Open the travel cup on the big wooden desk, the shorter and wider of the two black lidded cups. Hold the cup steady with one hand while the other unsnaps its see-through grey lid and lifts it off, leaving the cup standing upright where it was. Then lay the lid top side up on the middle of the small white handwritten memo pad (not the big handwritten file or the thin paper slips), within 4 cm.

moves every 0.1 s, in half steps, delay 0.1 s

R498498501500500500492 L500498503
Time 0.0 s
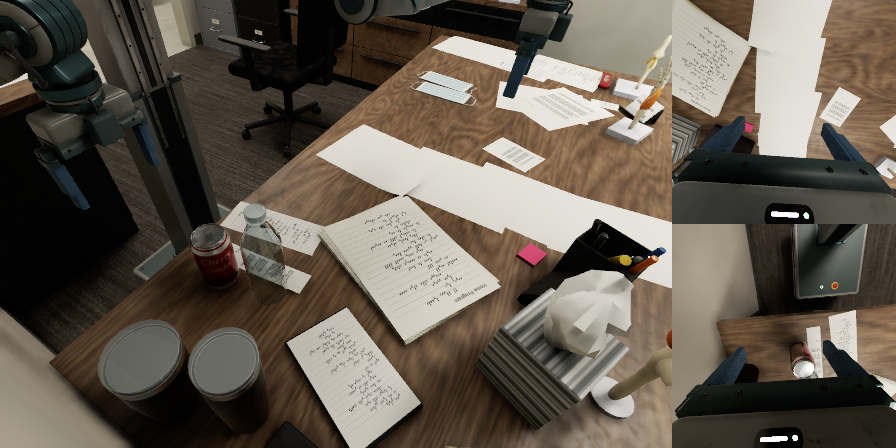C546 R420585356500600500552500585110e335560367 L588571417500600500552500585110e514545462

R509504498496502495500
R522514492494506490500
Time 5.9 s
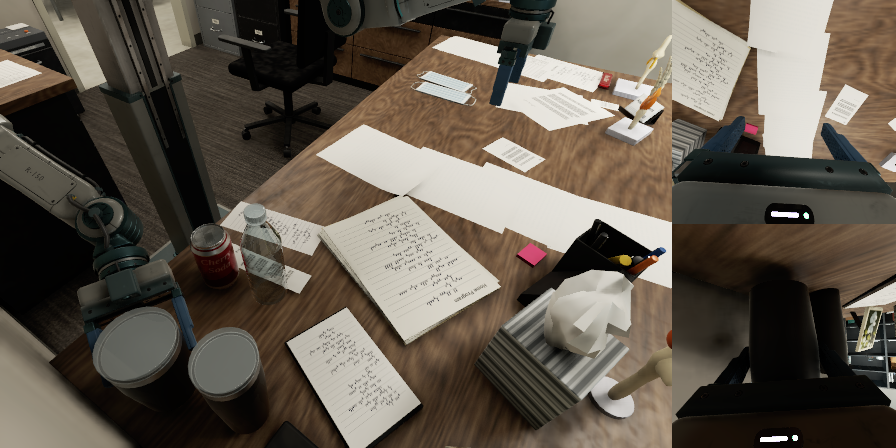C546 R443612299547535419587500550090e342569386 L582576417506600495558500582110e508551464

R506382597499462498500 L412550504476534471500
R509386607499456498500 L413544502474534472500
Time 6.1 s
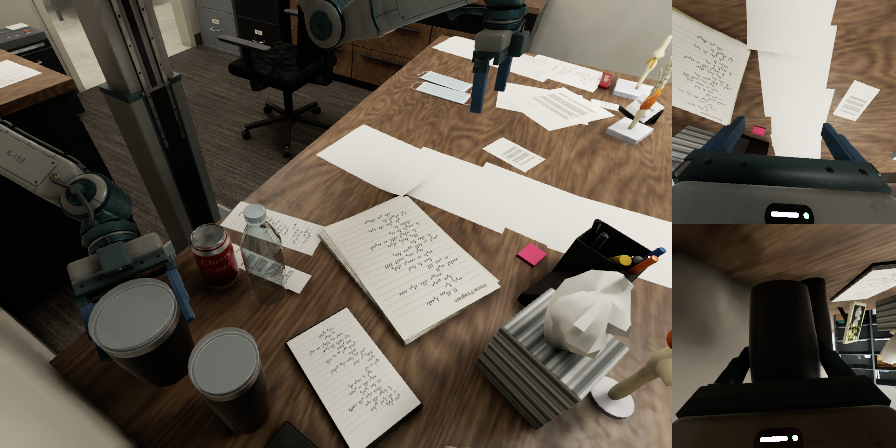C546 R443603305553535423582500557090e336566386 L575580417513598488565500576110e499559467

R513390615499452498500 L418540501472534473500
R517400619499448498500 L419534500471534475500
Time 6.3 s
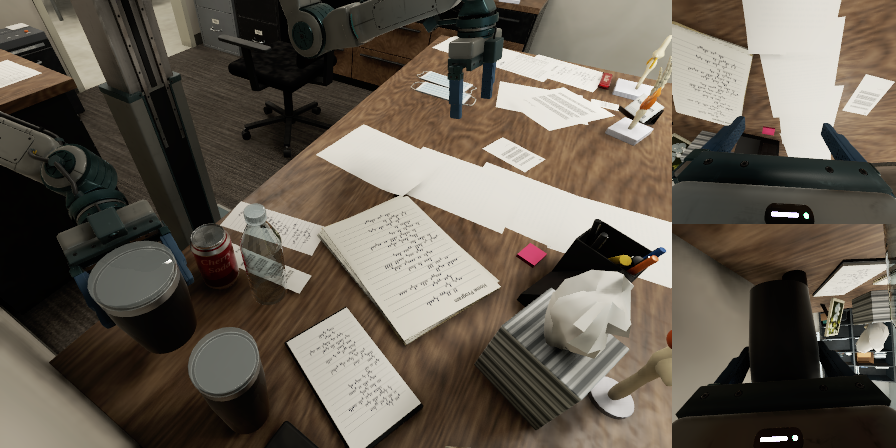C546 R444595313562535429575500566090e329562386 L568584417519596480572500570110e490566471

R519410625499446498500 L420530502471534475500
R522424628499446498500 L419526503469534476500
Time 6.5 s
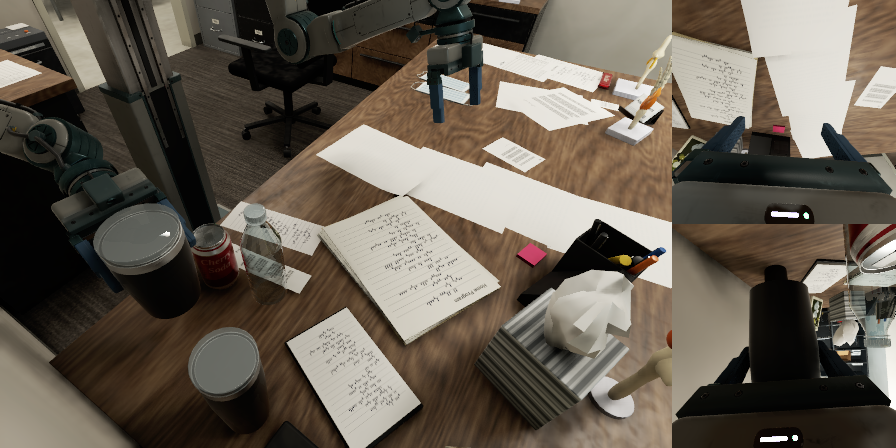C546 R445587322571535439566500576090e323557385 L562587417523593471578500563110e481571475

R523436630499446498500 L419524503468536477500
R525450623499450498500 L420520504465536480500
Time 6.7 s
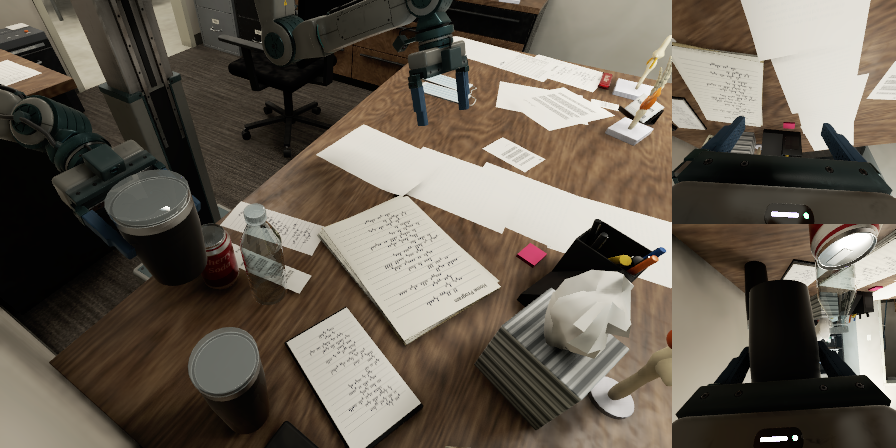C546 R447582332579535450554500584090e318553385 L556589417526588461583500555110e472575480

R525462617499452498500 L420518504463536481500
R528472607499456498500 L420514504463534484500
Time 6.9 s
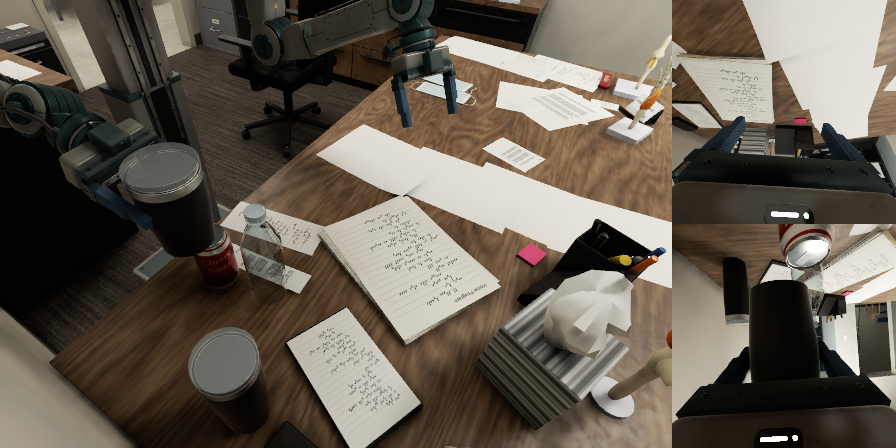C546 R448579340584535458545500589090e316551386 L551590417527584453587500549110e464577486

R525480602499458498500 L419514506463534484500
R527486600499460498500 L417512504463534487500
